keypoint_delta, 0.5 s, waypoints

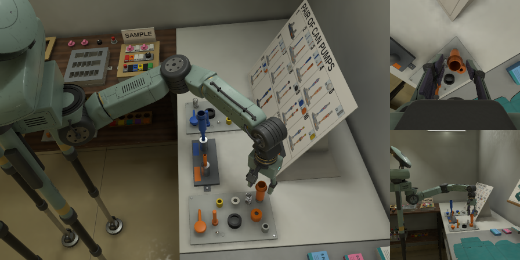R 142 944 561, 0 100 0, 79 0 -61, 50. Base. Camera 1053, -5 77 64, 100 7 0

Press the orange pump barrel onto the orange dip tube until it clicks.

R500500500532499476468499525
